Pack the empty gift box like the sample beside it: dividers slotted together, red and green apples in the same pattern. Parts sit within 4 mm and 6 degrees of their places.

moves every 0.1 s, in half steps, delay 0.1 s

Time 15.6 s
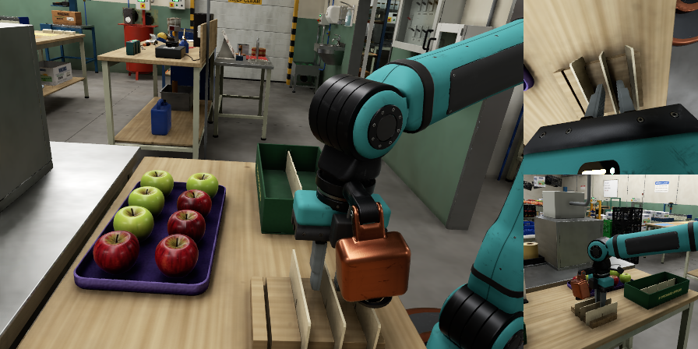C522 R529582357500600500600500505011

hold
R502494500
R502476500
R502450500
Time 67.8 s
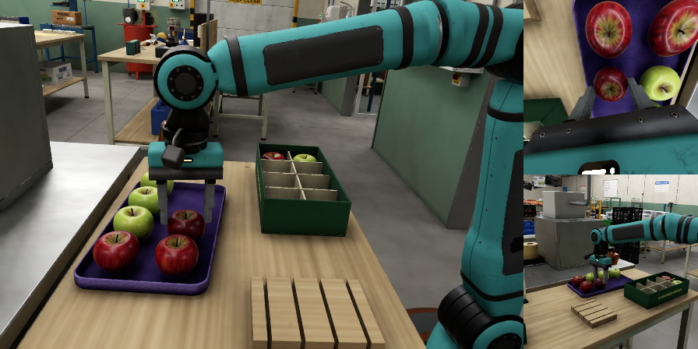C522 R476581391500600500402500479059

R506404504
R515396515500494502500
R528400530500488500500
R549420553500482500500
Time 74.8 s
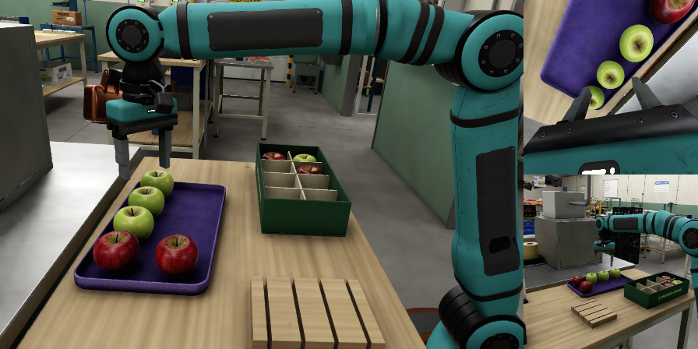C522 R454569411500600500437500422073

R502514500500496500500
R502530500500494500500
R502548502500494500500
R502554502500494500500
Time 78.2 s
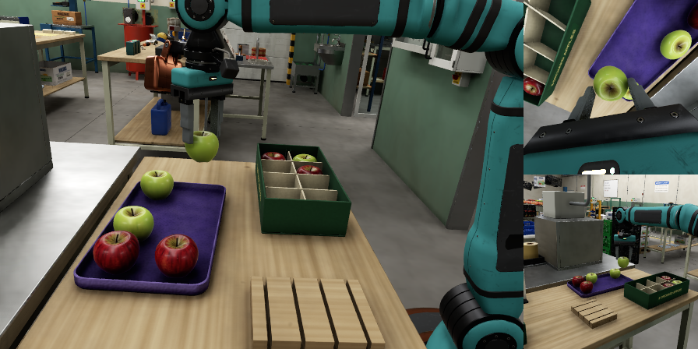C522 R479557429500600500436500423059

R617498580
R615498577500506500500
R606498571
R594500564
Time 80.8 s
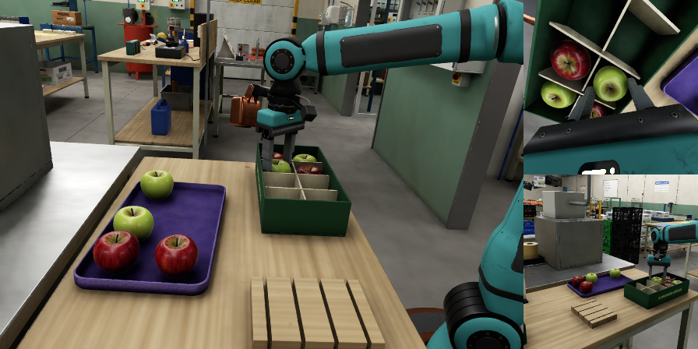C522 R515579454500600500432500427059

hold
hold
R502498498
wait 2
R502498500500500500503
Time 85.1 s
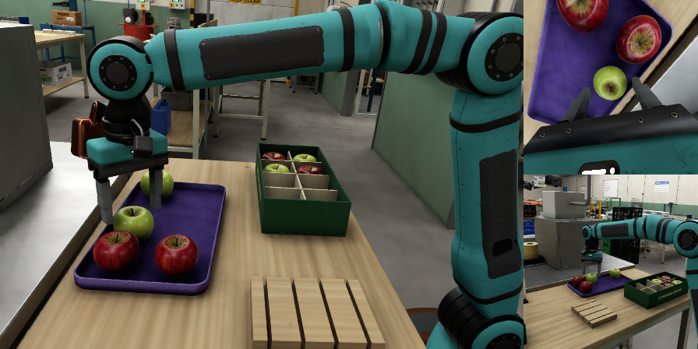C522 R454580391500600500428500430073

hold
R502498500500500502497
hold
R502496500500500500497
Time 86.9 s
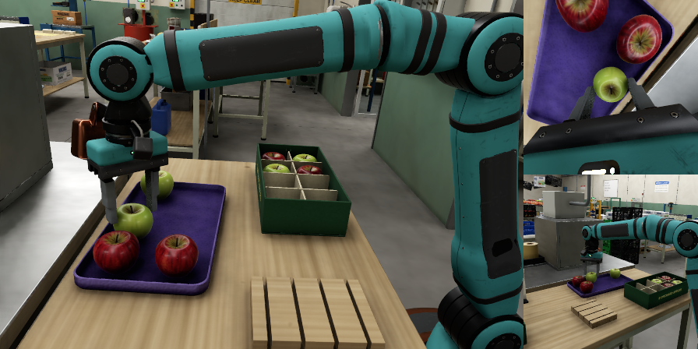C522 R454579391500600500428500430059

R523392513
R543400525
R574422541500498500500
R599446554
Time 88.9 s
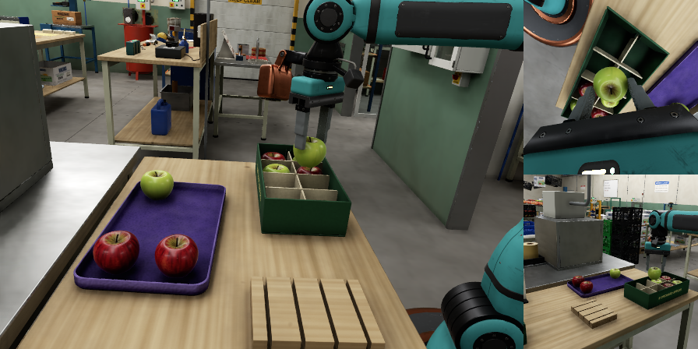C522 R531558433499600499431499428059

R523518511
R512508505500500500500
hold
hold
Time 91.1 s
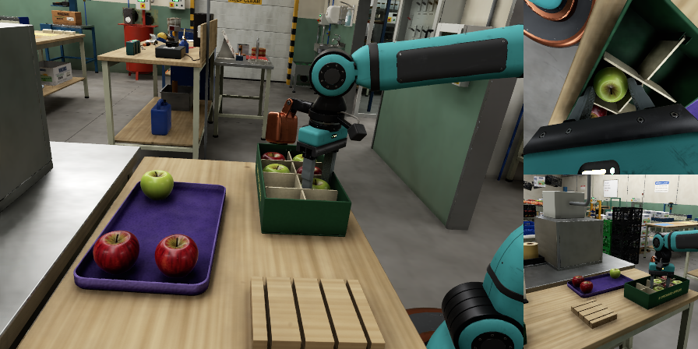C522 R536581436500600500432500427059

R502498500500500500503
hold
R502494500
R502476500
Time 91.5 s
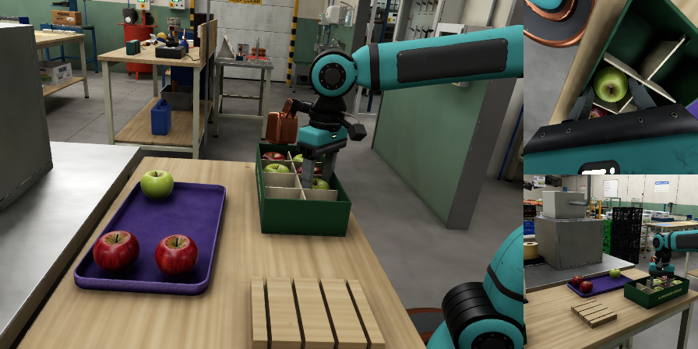C522 R536581436500600500432500427062

R502452500
R500416500
R494392494
R472400468
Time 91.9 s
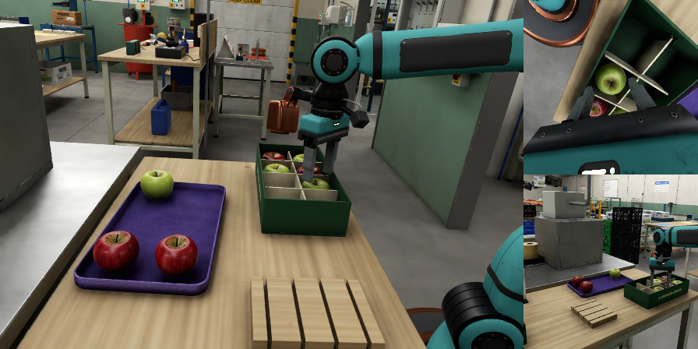C522 R536573436500600500432500427062

R446422438500502500511
R421456411
R410480398500504500500
R407496392
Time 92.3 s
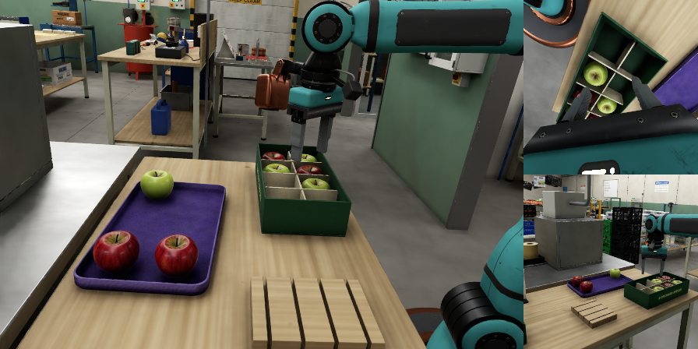C522 R527561426500600500432500427073

R405504390
R403506390498504500500
R403506390
R403506390498504500500
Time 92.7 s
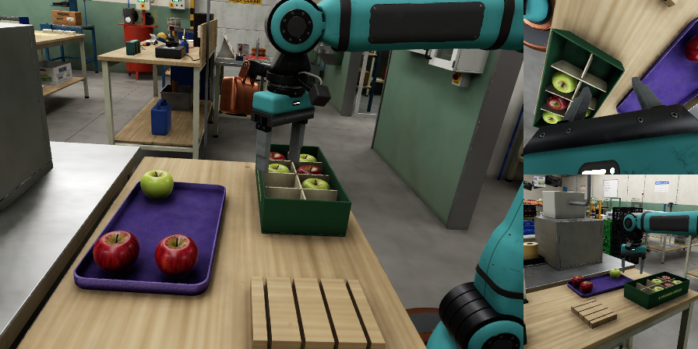C522 R511562409500600501430501428073

R405506390
R403508392500504502500
R405508392
R408508396
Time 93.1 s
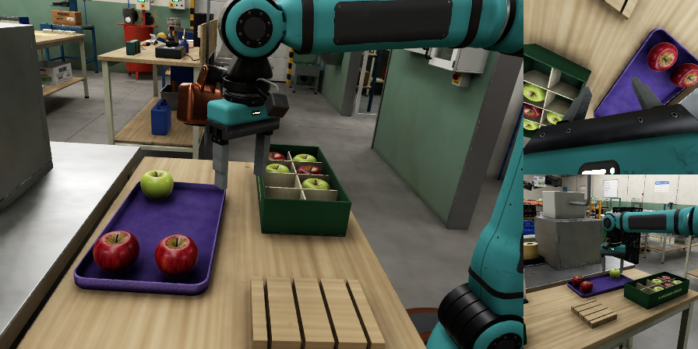C522 R495563392500600501429501430073

R414510402498502500500
R425514415498502500500
R436520428
R455526449
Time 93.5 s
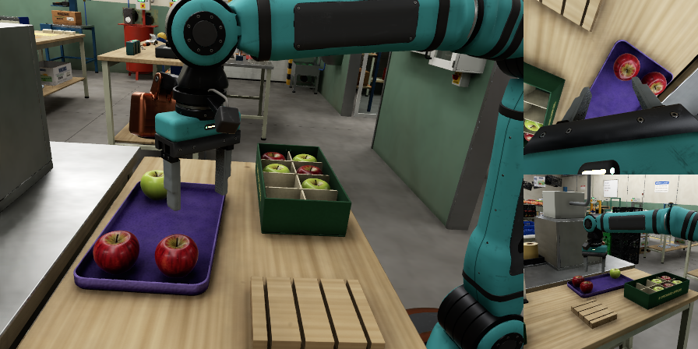C522 R481565377500600501428501431073

R470526466
R485520483
hold
hold
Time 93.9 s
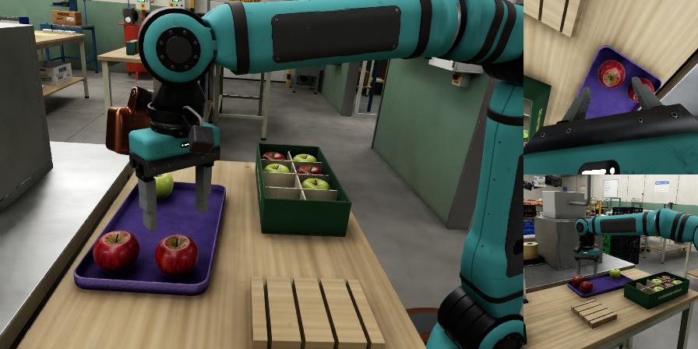C522 R476569371500600500428500431073

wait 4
R502498502
R502498504
hold
hold
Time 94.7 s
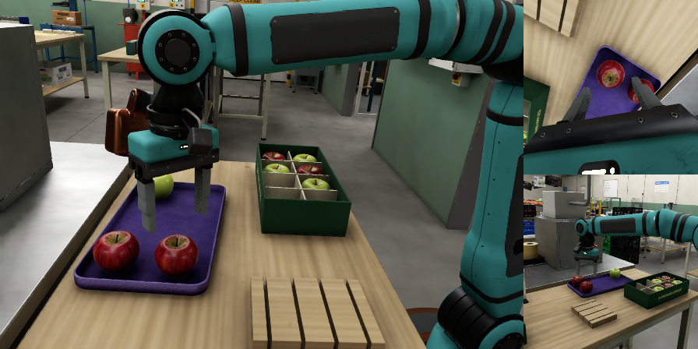C522 R476569371500600500428500431073

hold
hold
R502514500500502502500
R502530500
R502546500500504500500
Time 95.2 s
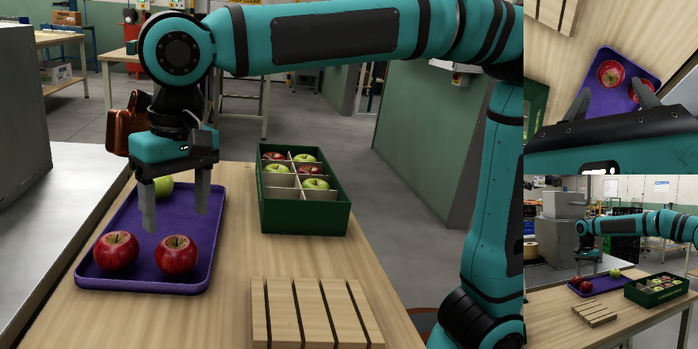C522 R476570371500600500428500431073

R502552502
R502548502
R504540502
R504524502
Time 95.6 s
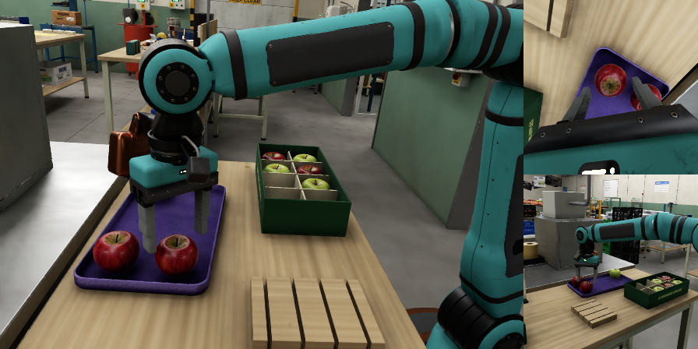C522 R476579371500600500427500432073

hold
hold
R502498502500500502497
hold
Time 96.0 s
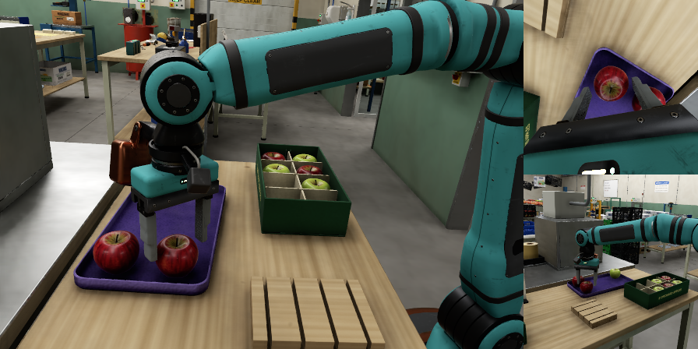C522 R476581371500600500427500432073

R502498500500500500497
hold
R500498500500500500497
hold
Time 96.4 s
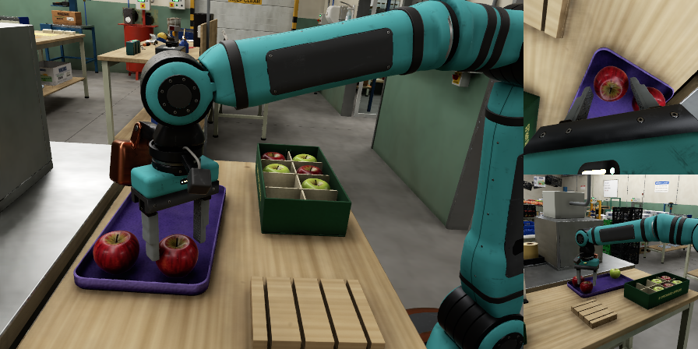C522 R476581371500600500427500432064

R502496502500500500497
hold
R502496502500500500497
hold
R502494502500500500497
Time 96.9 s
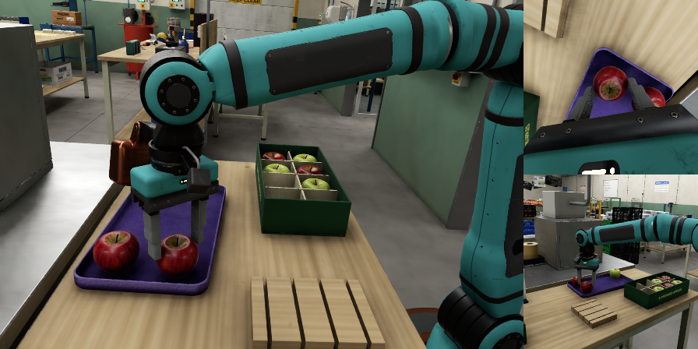C522 R476581371500600500427500432059

R502478502
R502454502
R502426502
R504404504
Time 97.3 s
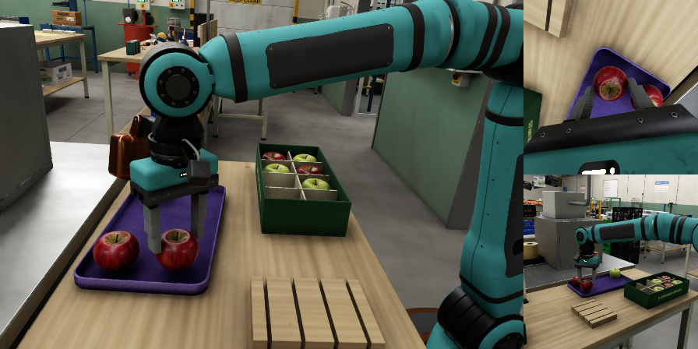C522 R476578371500600500427500432059

R511396517
R522398533500498500500
R540420561
R555442586500496500500
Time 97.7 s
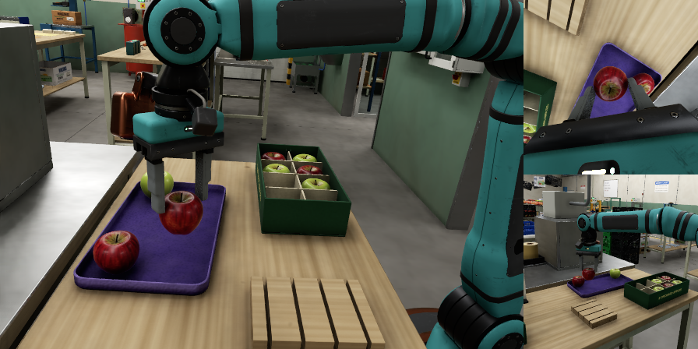C522 R478562374500600500427500432059

R568466604
R573482615500496500500
R577492617500496500500
R577496619500496500500
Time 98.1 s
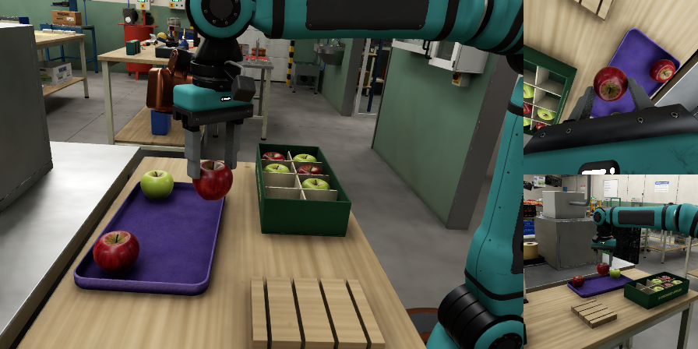C522 R488557390500600500428500430059

R577498619500496500500
R577498619500496500500
R577498619
R575498617502496500500
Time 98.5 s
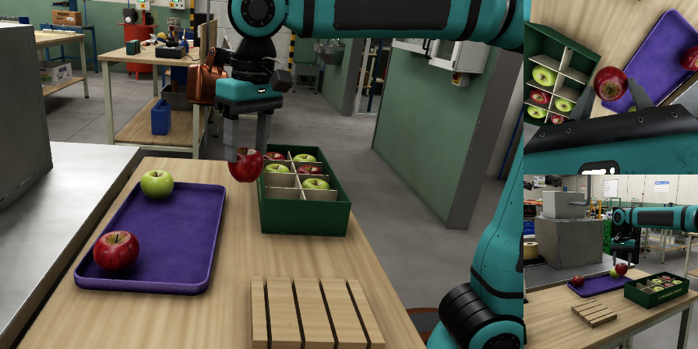C522 R500557409500600499430499429059

R571498609502496500500
R564500598
R553504582
R544510567502498500500
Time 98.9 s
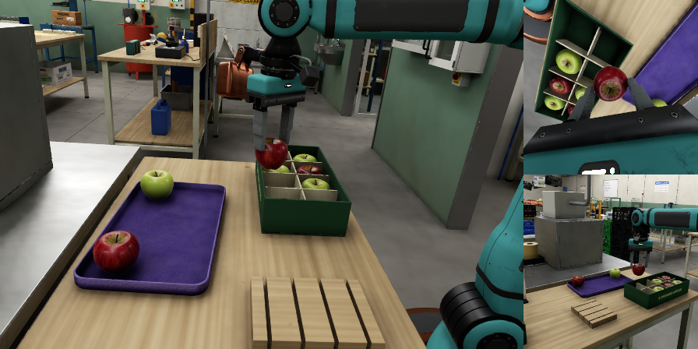C522 R511557426500600499431499428059

R531518548
R524522534
R515516519
hold
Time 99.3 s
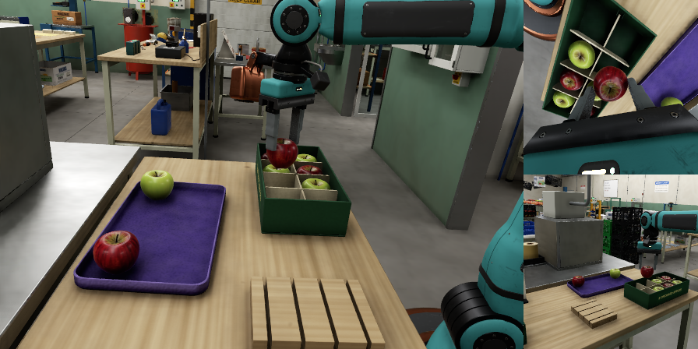C522 R516560434500600500432500427059

R504502502
hold
hold
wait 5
R502514498
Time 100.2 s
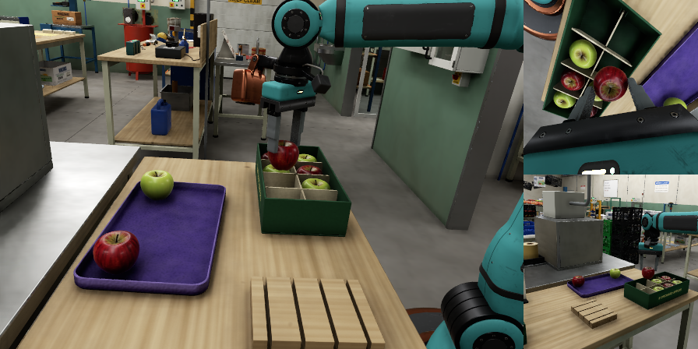C522 R517561435500600500432500427059

R502530496
R502548496500498500500
R500556498
R502562500
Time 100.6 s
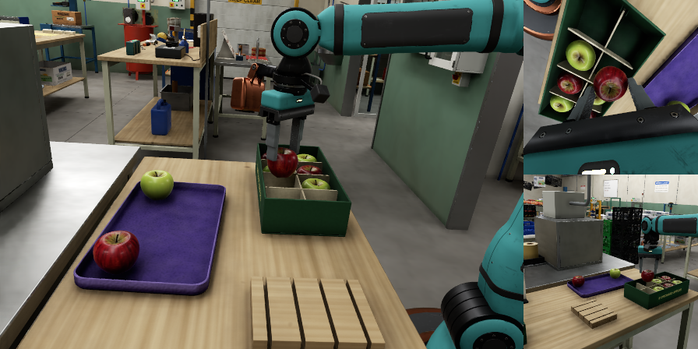C522 R517566435500600500432500427059

R502560500
R502554500
R502544500
R502538500
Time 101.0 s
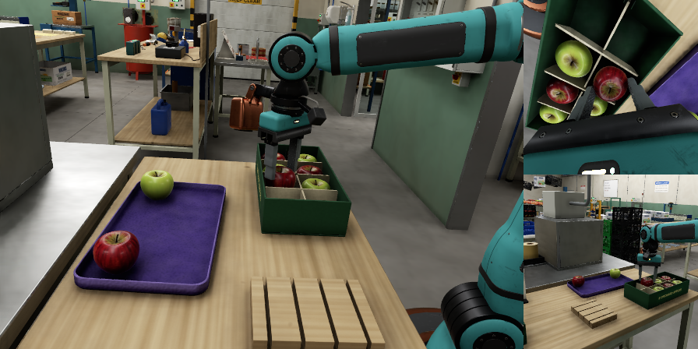C522 R517576435500600500432500427059

R502530500
hold
R502508498
hold
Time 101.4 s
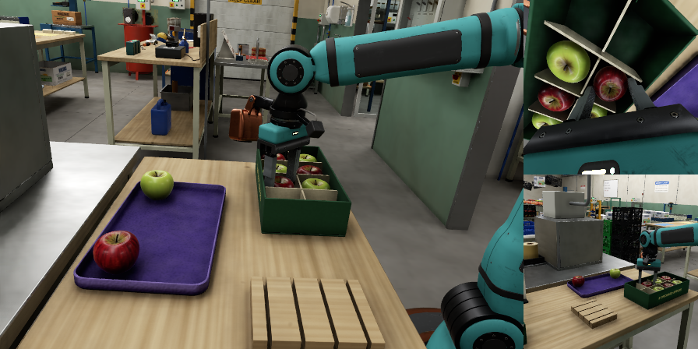C522 R517581435500600500432500427059

hold
hold
R502498500498500500503
hold
R502488500
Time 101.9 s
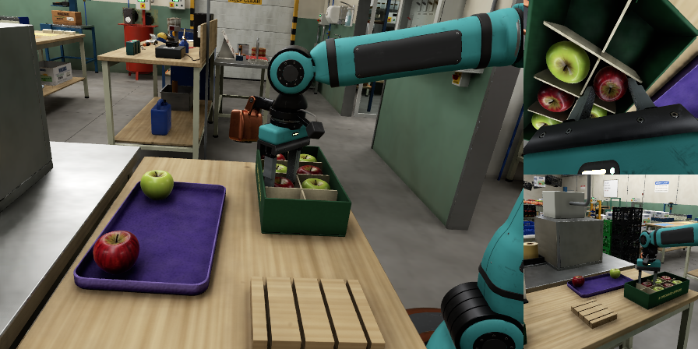C522 R517581434500600500432500427062

R502466500
R500436500
R500404500
R480396499
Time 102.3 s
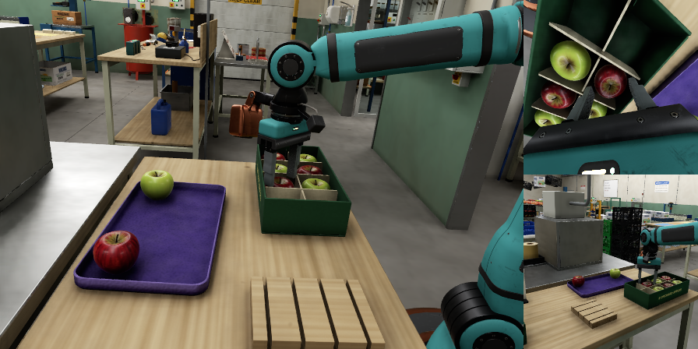C522 R516577435500600500432500427062

R442408496
R402440494500500500511
R376470492
R364492493500498500500
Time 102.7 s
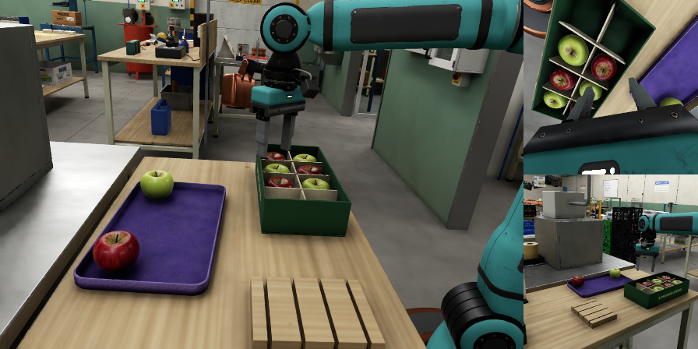C522 R509562434500600500432500427065

R360502493
R358508493
R358508491
R362510491
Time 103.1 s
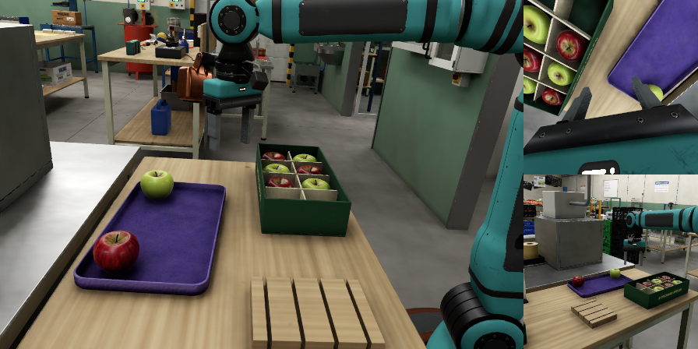C522 R487562433500600500433500426073

R368510492500498502500
R382514493
R398520494
R422524495
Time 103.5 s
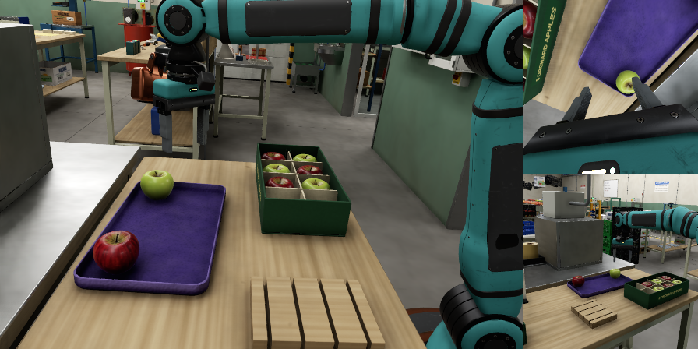C522 R465564432500600500433500425073

R446528497
R470524498
R486516499
hold
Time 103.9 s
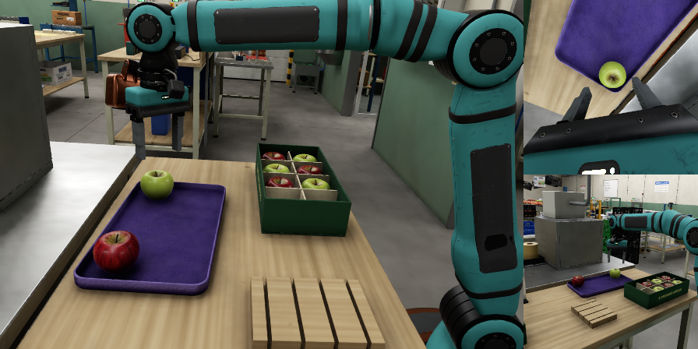C522 R454568432500600500433500425073

hold
hold
hold
R502512500500498500500
R502530500
